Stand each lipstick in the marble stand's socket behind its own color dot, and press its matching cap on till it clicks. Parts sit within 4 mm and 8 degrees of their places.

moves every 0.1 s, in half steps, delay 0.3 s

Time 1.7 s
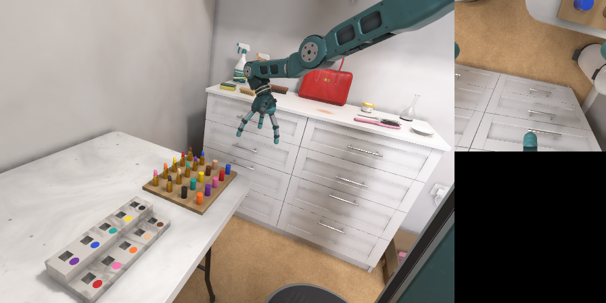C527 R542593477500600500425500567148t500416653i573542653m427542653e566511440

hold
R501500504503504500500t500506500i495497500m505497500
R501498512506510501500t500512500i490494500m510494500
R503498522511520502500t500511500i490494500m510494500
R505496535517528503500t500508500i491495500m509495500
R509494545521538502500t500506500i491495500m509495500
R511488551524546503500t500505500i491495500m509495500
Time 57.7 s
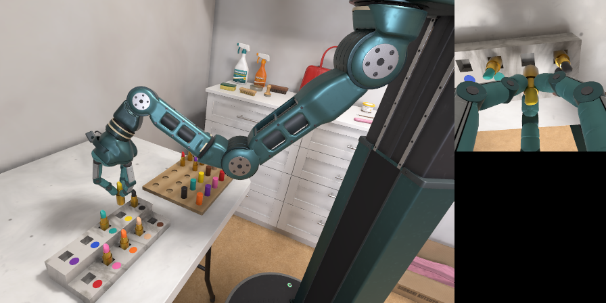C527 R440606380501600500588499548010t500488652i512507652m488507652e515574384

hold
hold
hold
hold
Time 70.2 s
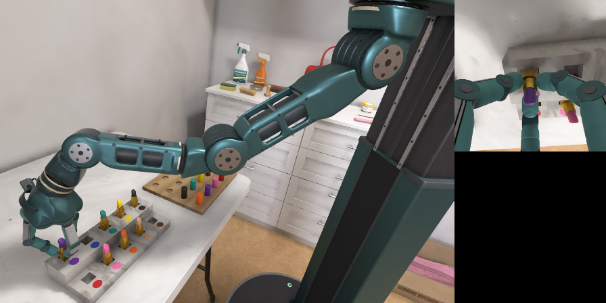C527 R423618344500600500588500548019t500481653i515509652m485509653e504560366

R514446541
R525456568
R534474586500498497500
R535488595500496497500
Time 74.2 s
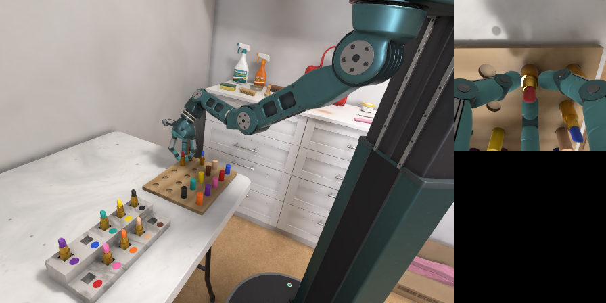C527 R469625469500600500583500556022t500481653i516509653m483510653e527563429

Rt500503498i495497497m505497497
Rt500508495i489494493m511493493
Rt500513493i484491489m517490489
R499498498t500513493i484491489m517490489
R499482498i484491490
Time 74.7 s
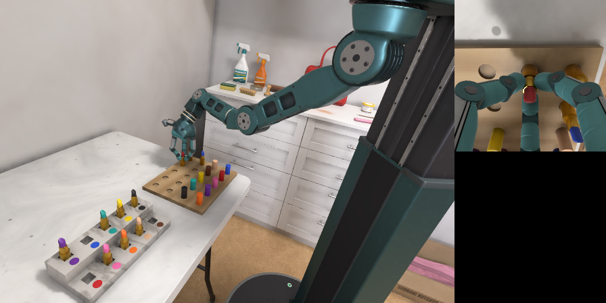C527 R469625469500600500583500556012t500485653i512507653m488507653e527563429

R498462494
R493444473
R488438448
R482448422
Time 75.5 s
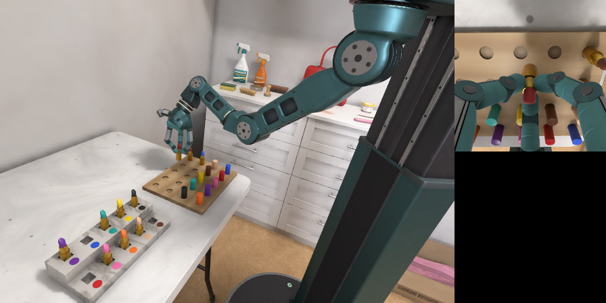C527 R466611456500600500583500556010t500486652i511506652m489506652e527568423

R474482396498502501500
R475482395
R475482395
R475480395
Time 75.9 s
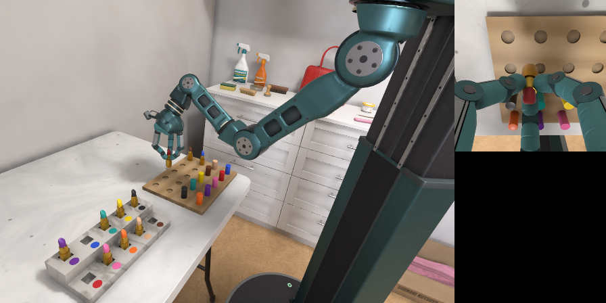C527 R461606436500600501583500556010t500486652i511506652m489506652e526574411

R476482397
R476482397500502500500
R475480395
R474480396
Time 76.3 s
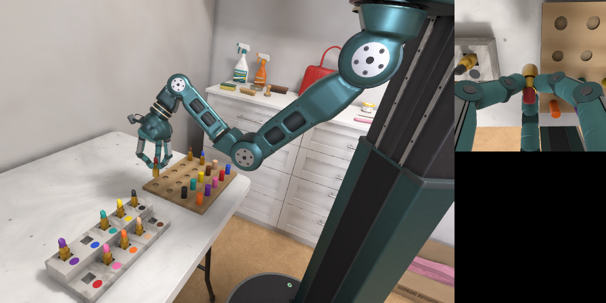C527 R455602411500600500583500556010t500486652i511506652m489506652e523577400

R474480396
R475482395
R475480395
R476480397
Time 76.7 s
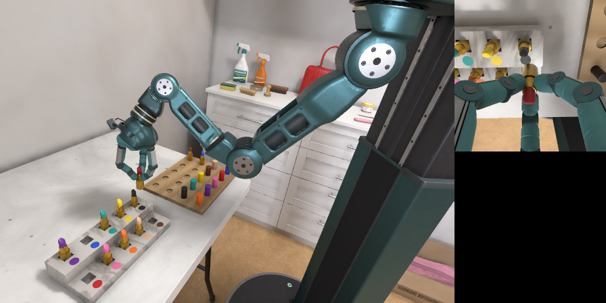C527 R450598391500600501584500555010t500486652i511506652m489506652e520576390

R476482397
R476486397498502501500
R476494400
R477518408
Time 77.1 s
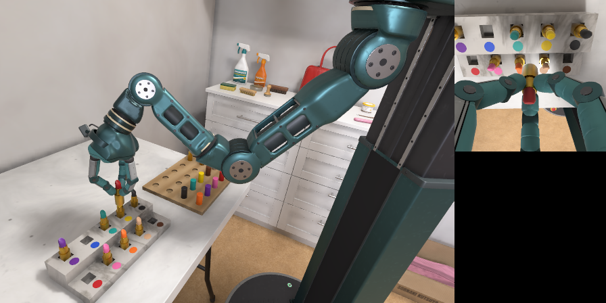C527 R445594369500600500584500555010t500486652i511506652m489506652e515573379

R481544421500500500500
R487572443i485490491m516490490
R491588462
R496588481
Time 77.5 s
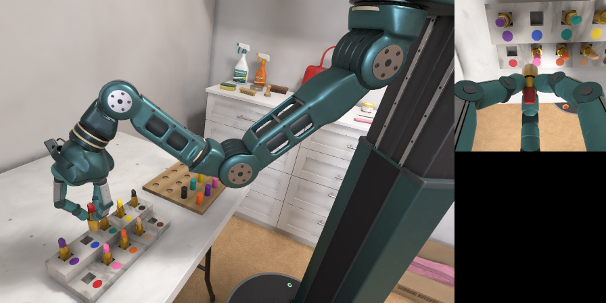C527 R440594347500600500584500554010t500486652i511506652m489506652e511569368

R499576491
R499556498
R500534500
R501516502
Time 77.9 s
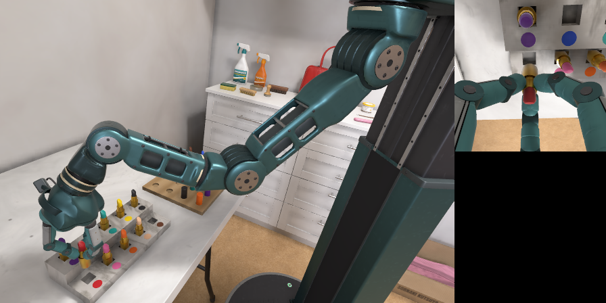C527 R438613337501600500584499554010t500486652i511507652m489506652e514570364

R501506502i485490490m515490490
Ri485490490m515490490
Ri485490490m515490490
Ri485490491m515490491
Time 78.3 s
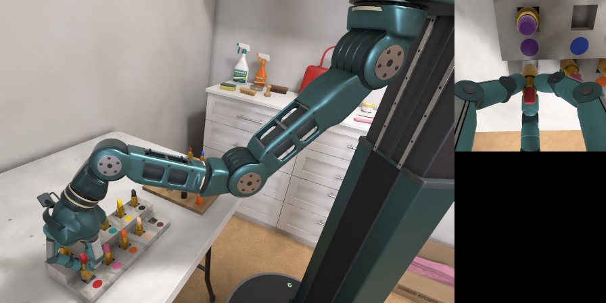C527 R438619337500600500584500554010t500486652i511507652m489506652e515572365

R500504500i485490491m515490491
R501508502i485490491m515490491
R501510502i485490490m515489490
R500510500i485490490m515489490
R500510500i485490490m515489490
R500510500i485490490m515489490
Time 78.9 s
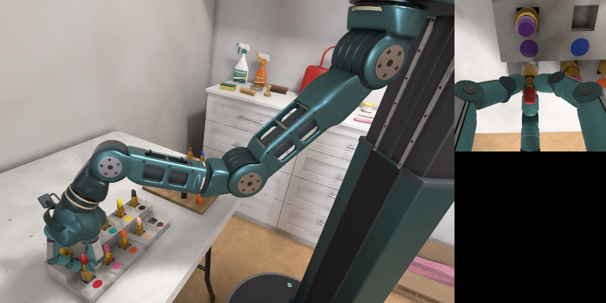C527 R438620337500600500584500554010t500486652i511507652m489507652e516572365

R500510500i485490490m515489490
R500512500i485490491m515489491
R500512500i485490491m515489491
R500510500i485490490m515489490
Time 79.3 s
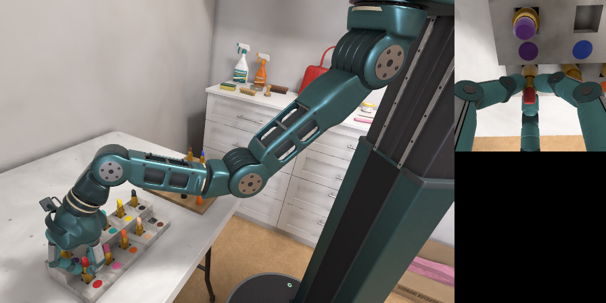C527 R438622337500600500584500554010t500486652i511506652m489506652e516572365

Ri485490490m515489490
Ri485490490m515489490
Ri485490490m515489490
Ri485490490m515489490
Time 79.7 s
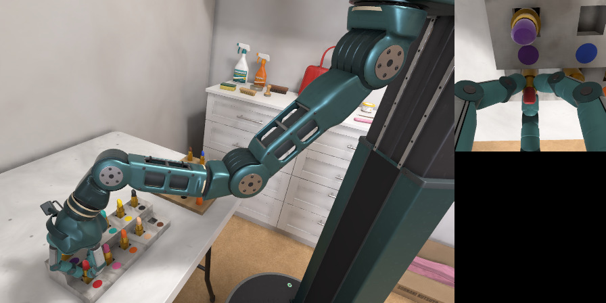C527 R438625337500600500584500554010t500486652i511507652m489507653e516573365

Rt500510495i489492493m512492493
R500502500t500503499i496497498m504497498
Rt500499500i501500500m499500500
Rt500499500m499501500
Rt500498500i501501500m499501500
Rt500498500i502501500m498501500
R500498500t500494500i505503500m494504500
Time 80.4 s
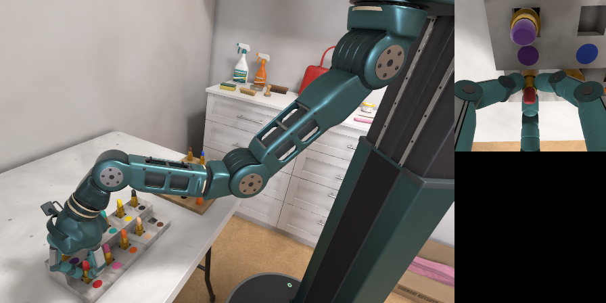C527 R438625337500600500584500554012t500485652i512507652m488507653e516573365

R500488500t500489500i510506500m490506500
R501476502t500490500i510506500m490506500
R502460506
R504444517
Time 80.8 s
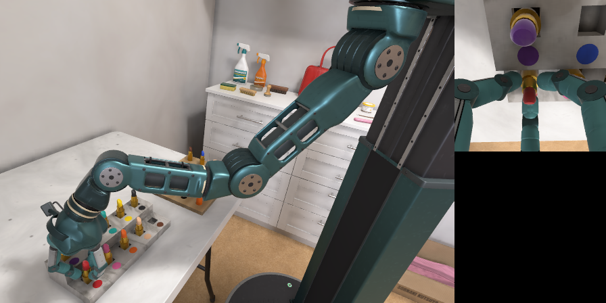C527 R438625337500600500584500554022t500479652i516509652m484510653e516573365

R515442543500502500500t500499500i502501500
R527450569
R533470589
R534484598
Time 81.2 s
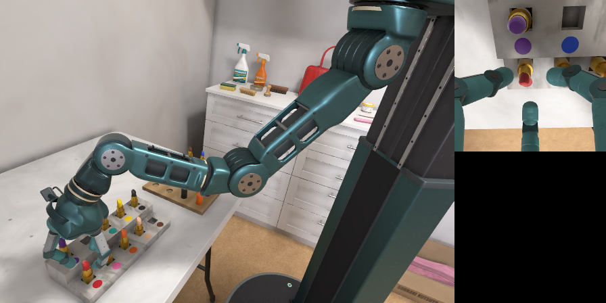C527 R439615340499600500584501554040t500471652i525514652m475514653e516573365

R537496601
R537500601
R538500600
R536500600502502499500
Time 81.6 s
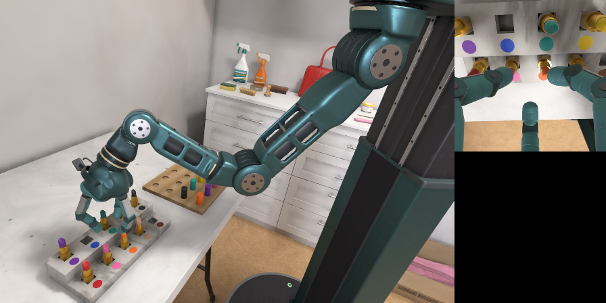C527 R446609359499600500585501553041t500471652i525515652m475514653e521578374

R536500600
R537500601
R537500601
R537500601
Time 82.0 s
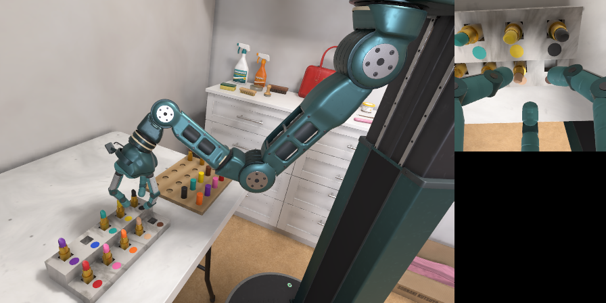C527 R453609378499600500585501553041t500471652i525515652m475514653e527582383

R536500600
R536500600
R536500600500502500500
R537498601
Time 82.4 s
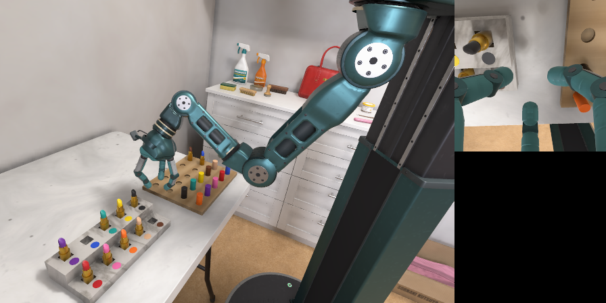C527 R462609403499600500585501553041t500471652i525515652m475514653e532583392

R537498601
R537498601
R538500600500502497500
R536500600
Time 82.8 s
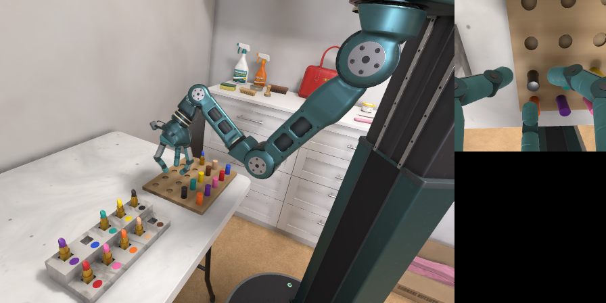C527 R469609422499600500585501552041t500471652i525515652m475514653e535583401

R536500600
R536500600
R536502600
R535504595
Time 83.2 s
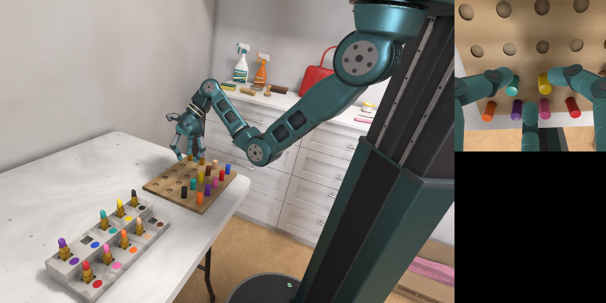C527 R478609446500600499586500551041t500471652i525515652m475514653e536579412

R531510583
R524514566
R514518541503502500500
R507520520
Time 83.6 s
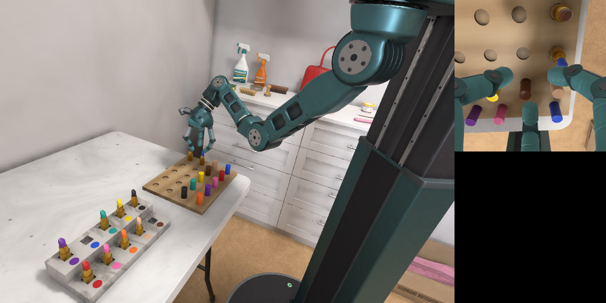C527 R486610467500600499586500551041t500471652i525515652m475514653e537573424

R503512508
R501504502
hold
hold
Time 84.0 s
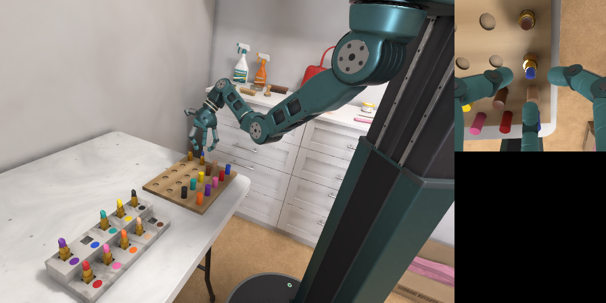C527 R488614475500600500586500551041t500471652i525515652m475514653e538570429

R499516498t500503500i498499500m503498500
R498534497t500505500i496498500m505497500
R499544498t500505500i496498500m505497500
R500540500t500505500i496497500m505497500
R502530499t500505500i496497500m505497500
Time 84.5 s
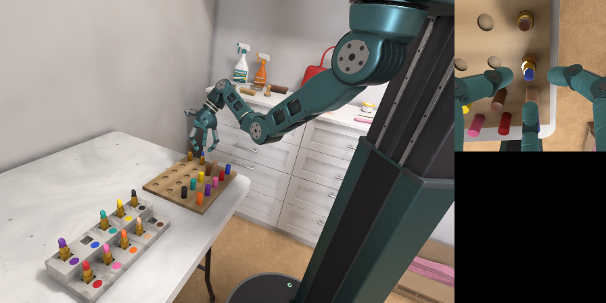C527 R488615475500600500586500551040t500472652i525514652m476514653e539570429

R502520499t500505500i496497500m505497500
R500510500t500505500i496497500m505497500
Rt500505500i496497500m505497499
R500500500t500505500i495497500m506497499
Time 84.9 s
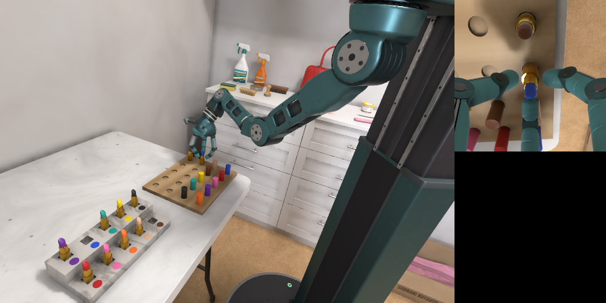C527 R488623475500600500586500551027t500478652i520512653m482511653e539571428

Rt500505500i495497500m505497500
Rt500505500i495497500m504497500
Rt500503498i495497497m504498497
Rt500508495i489494493m511494493
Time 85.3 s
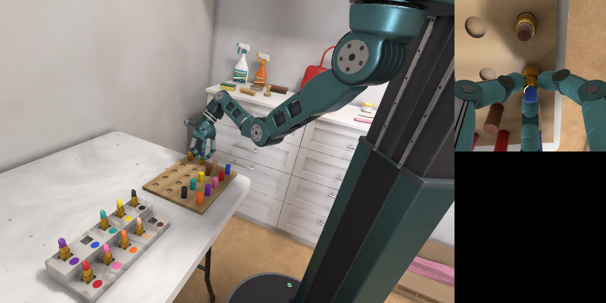C527 R488625475500600500586500551014t500485653i515509653m488507652e539572428

R499498498t500512493i484491490m516491489
R499480498t500512493i484491490
R497462495t500512494
R487446475
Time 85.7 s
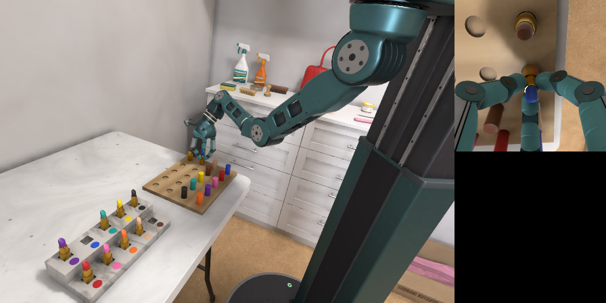C527 R488625475500600500586500551012t500486653i514508653m489506653e539572428

R476438451
R464448428
R455462412
R452474404
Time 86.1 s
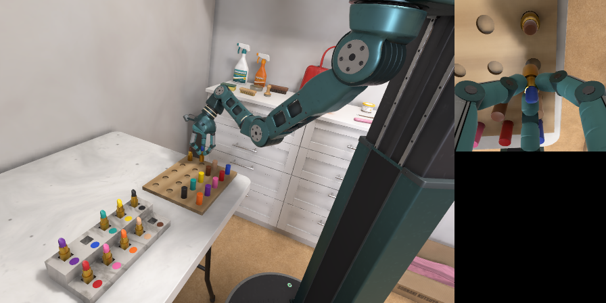C527 R487618473500600501586500551010t500487652i513507652m490506652e539572427

R452480404
R452484404497502500500
R452484404
R452482404
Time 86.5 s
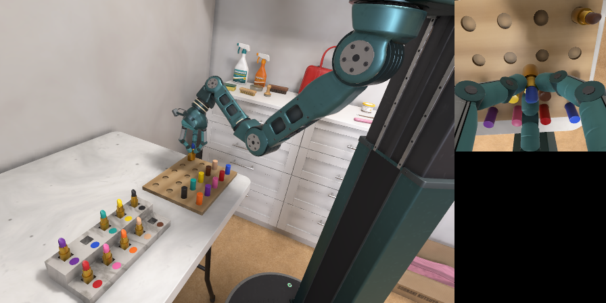C527 R480609458500600501586500551010t500487652i513507652m490506652e535576418

R452482404
R452482404
R451482402
R452482404500502500500
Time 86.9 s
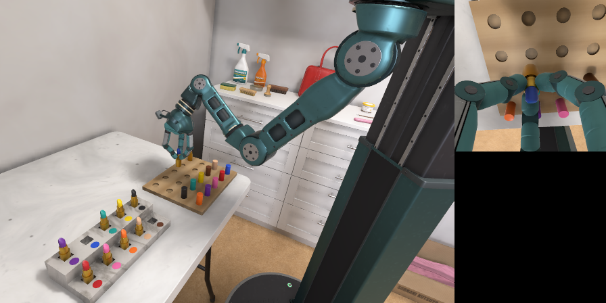C527 R468605434500600500587500550010t500487652i513507652m490506652e530578409

R452482404
R451482405
R452482404
R452484404
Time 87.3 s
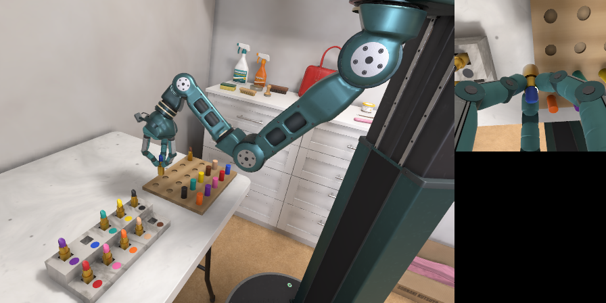C527 R458601413501600500587499549010t500487652i513507652m490506652e525578400

R452482404
R452482404500502503500
R451484402
R451490402
